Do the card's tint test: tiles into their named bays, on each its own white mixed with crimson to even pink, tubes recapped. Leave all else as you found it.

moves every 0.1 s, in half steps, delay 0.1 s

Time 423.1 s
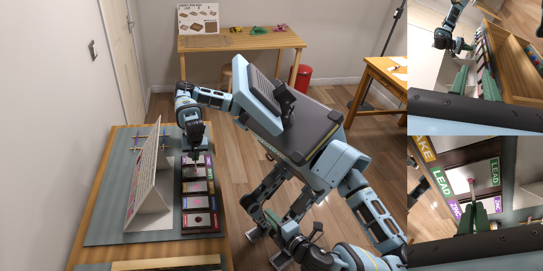C538 R487720480499598519400500494008e474669546 L551694386457520588521597489028e648704347

R497504516
R503502514
R508502505
R507502493
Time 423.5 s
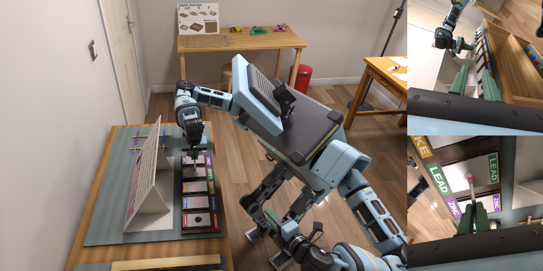C538 R487720483499598519400500494008e474669549 L550694386457520588521597489028e648704347

R505502486
R497502484
R491502491
R490502503e502494506
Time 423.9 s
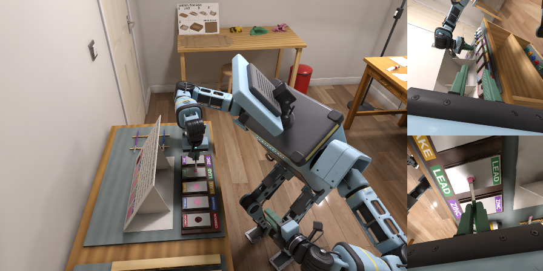C538 R487720481499598519400500494008e474669546 L551694386457520588521597489028e648704347

R491502515
R497502518
R505502514
R510500501
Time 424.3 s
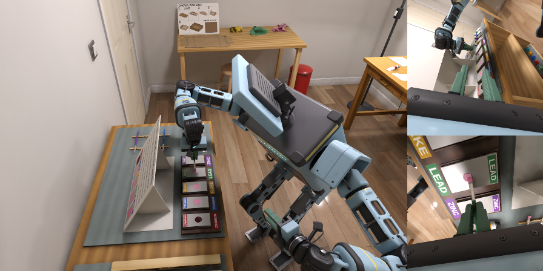C538 R486721483499598519400500494008e474669549 L550694386457520588521597489028e648704347

R509500491
R503500484
R497502484
R492502495
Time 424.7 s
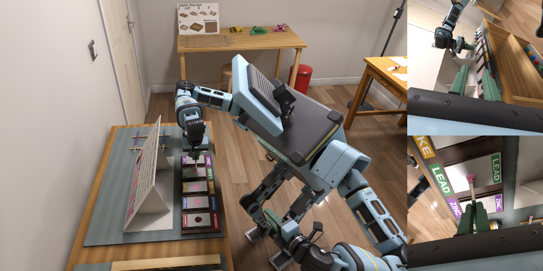C538 R488721482499598519400500494008e474669547 L551694386457520588521597488028e648704347

R489502507
R491502517
R500502520
R509500511
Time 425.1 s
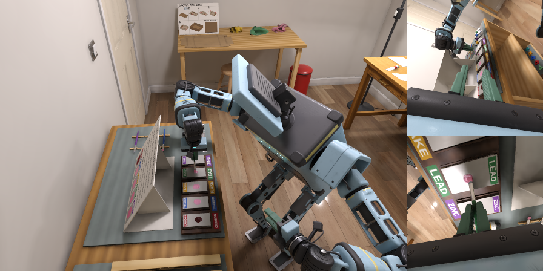C538 R486721482499598519400500494008e474669548 L550694386457520588521597489028e648704347

R512500499
R509500487
R502500480
R493500485
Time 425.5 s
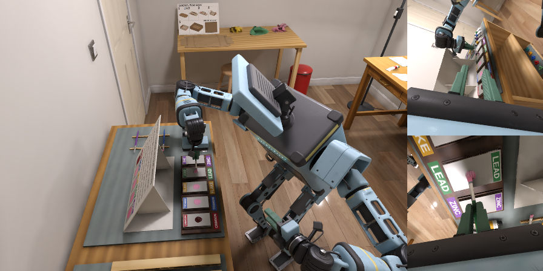C538 R488721483499598519400500494008e474669548 L550694386457520588521597489028e648704347

R488500495
R489502511
R494502521
R504502522
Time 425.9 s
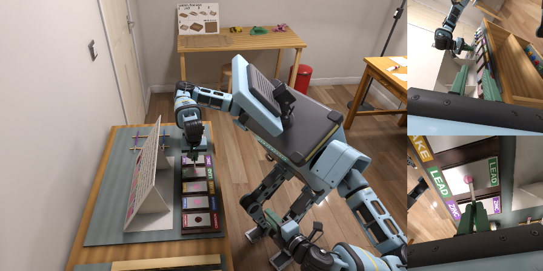C538 R486721482499598519400500494008e474670549 L550694386457520588521597489028e648704347

R511500511
R512500495
R511500483
R507500487
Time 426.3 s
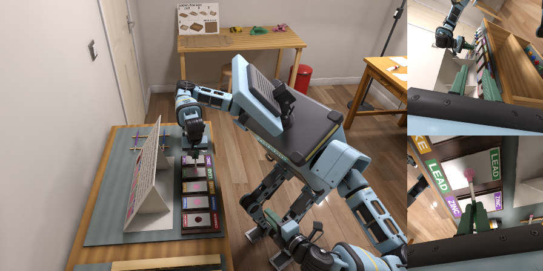C538 R487721484499598519400500494008e474670549 L550694386457520588521597489028e648704347

R502500496
hold
hold
R495502492
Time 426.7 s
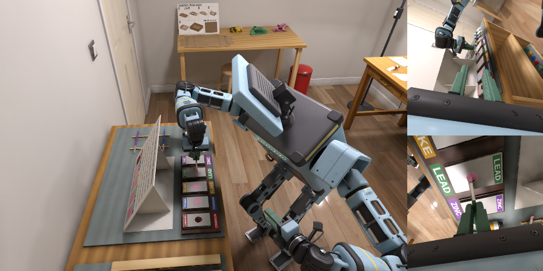C538 R488721482499598519400500494008e474670547 L550694386457520588521597489028e648704347

R489502491e500494494
R486502501
R487502515
R496500522
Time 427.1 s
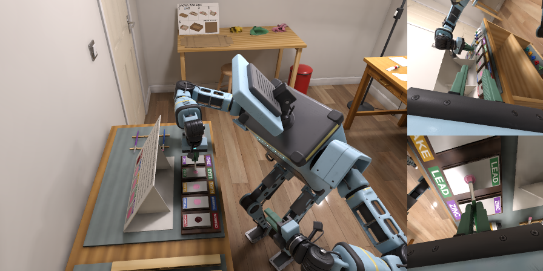C538 R486721481499598519400500494008e474669547 L551694386457520588521597489028e648704347

R506500522
R513500507
R513500491
R506500479
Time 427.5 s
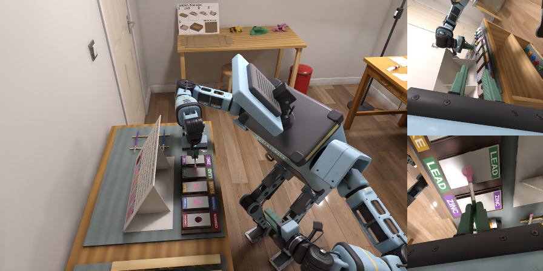C538 R487721485499598519400500494008e475669551 L550694386457520588521597489028e648704347

R498500476
R489500487
R484502503
R489502519
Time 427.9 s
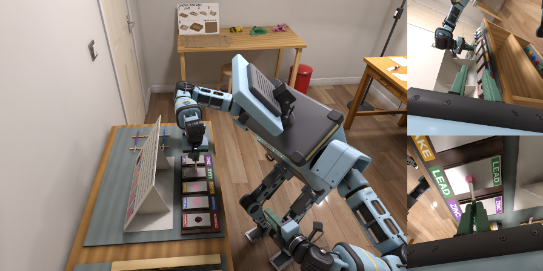C538 R487721481499598519400500494008e474669547 L550694386457520588521597489028e648704347

R498500526
R508500519
R515500507
R513500487
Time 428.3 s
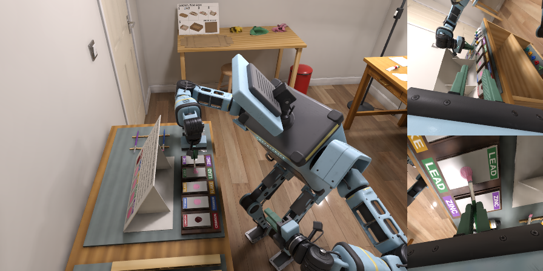C538 R486721485499598519400500494008e475670551 L550694386457520588521597489028e648704347

R506500473
R496502476
R487502489e500492494
R485500507e503496512
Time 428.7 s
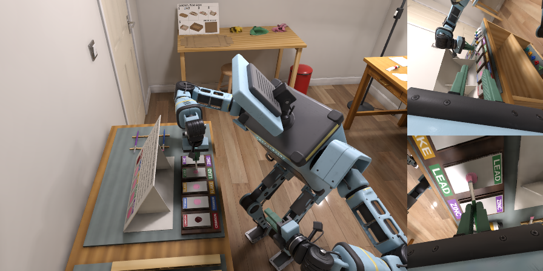C538 R487722481499598519400500494008e474669547 L551694386457520588521597489028e648704347

R488500523e506500526
R500502526e506502526
R510500521
R516500503
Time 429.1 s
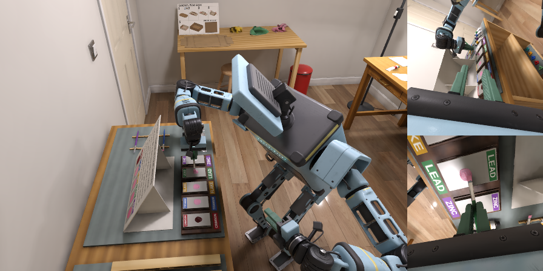C538 R486722485499598519400500494008e475669551 L550694386457520588521597489028e648704347

R515500483
R504502474
R492500475
R485500491
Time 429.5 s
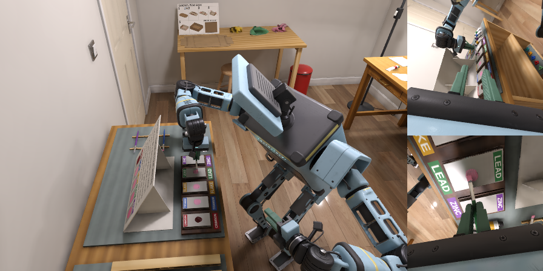C538 R488722483499598519400500494008e474669548 L551694386457520588521597489028e648704347

R483502511
R490502527
R502500530
R513500517
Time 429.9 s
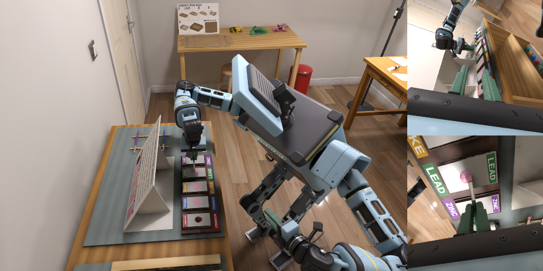C538 R485722485499598519400500494008e475670552 L550694386457520588521597489028e648704347

R518500499
R512500479
R503500468
R490500477
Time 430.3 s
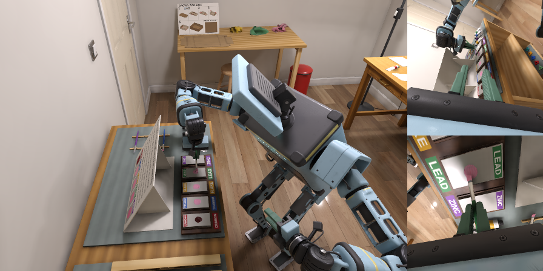C538 R488722484499598519400500494008e474670550 L551694386457520588521597489028e648704347

R481500493
R483500517
R492502531
R506502528
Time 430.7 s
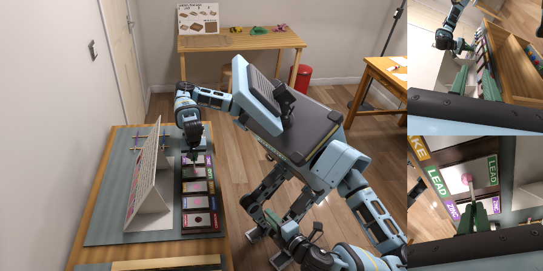C538 R485722483499598519400500494008e474670549 L550694386457520588521597489028e648704347

R517500517e505492516
R517500493
R512500473
R500502470
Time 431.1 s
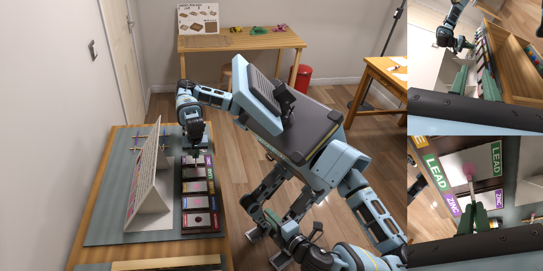C538 R488722486499598519400500494008e475669551 L551694386457520588521597488028e648704347

R486500477
R482500499
R481500518
R489500519
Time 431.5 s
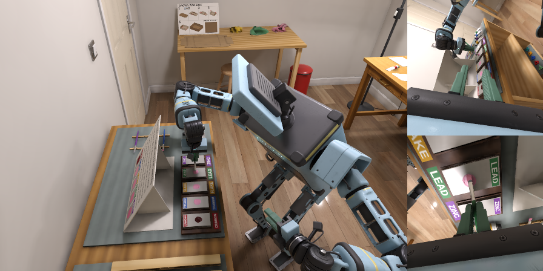C538 R486722481499598519400500494008e474669547 L550694386457520588522597489028e648704347

hold
R500500500
hold
R500500502
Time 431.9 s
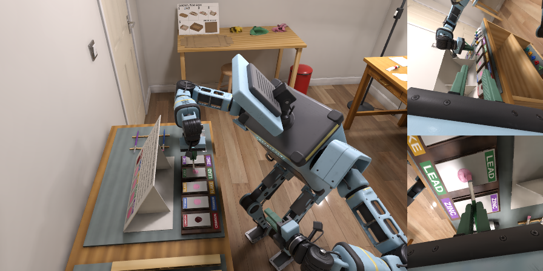C538 R485722484499598519400500494008e474670550 L550694386457520588521597489028e648704347

R505502516
R512502525
R519500511
R521500488
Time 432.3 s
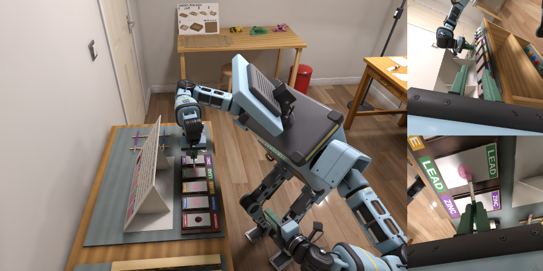C538 R486722487499598519400500494008e475670553 L550694386457520588521597489028e648704347

R512500469
R497500464
R482500481
R478500504
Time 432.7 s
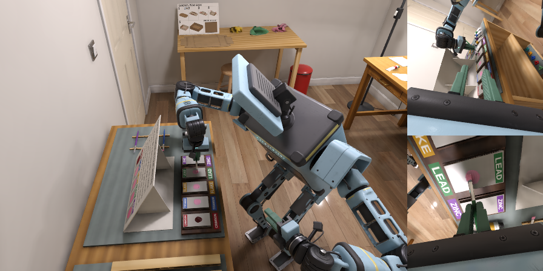C538 R488722482499598519400500494008e474670547 L551694386457520588521597489028e648704347

R486500525
R497500536e511496537
R510500527e508494527
R521500510
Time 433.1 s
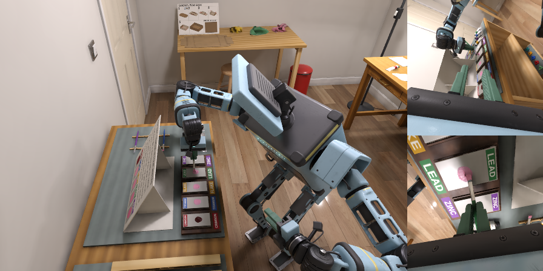C538 R485722487499598519400500494008e475670553 L550694386457520588522597489028e648704347

R519500482
R509502465
R493502466
R480500481
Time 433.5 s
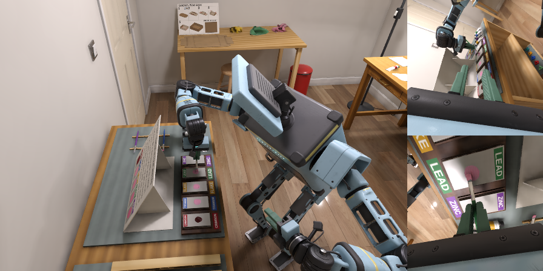C538 R488722483499598519400500494008e474669549 L551694386457520588521597488028e648704347

R479500510
R484500531
R501500538
R516500529
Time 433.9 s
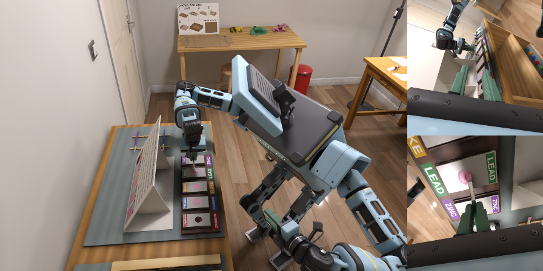C538 R485723484499598519400500494008e474670550 L550694386457520588521597489028e648704347

R522500500
R520500476
R505502463
R489502465
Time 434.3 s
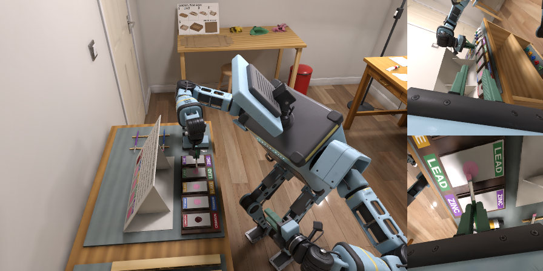C538 R489723485499598519400500494008e475670551 L551694386457520588521597489028e648704347

R479502488e499492492
R477500514e505494518
R489500535
R503500540
